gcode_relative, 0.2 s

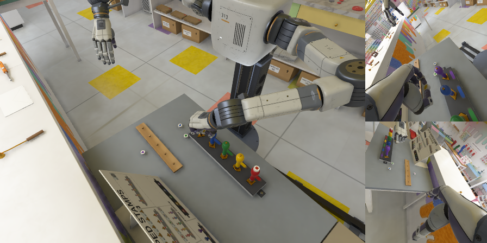R 540 -319 1113, 0 0 -100, 65 76 0, 96, tips 15 -12 123, 21 106 124, 4 106 125, -13 107 122, -28 104 102. L 519 188 987, 0 0 -100, -7 100 0, 6, tips 18 -31 107, 18 -60 108, 6 -44 64, -10 -41 57, -21 -40 52. Base. Camera 885 500 1638, -42 -48 -77, -71 70 -5

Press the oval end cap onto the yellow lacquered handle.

T2 G91 G1 X-3.9 Y24.4 Z6.3 A0.0 B-0.2 C7.7 S0.0
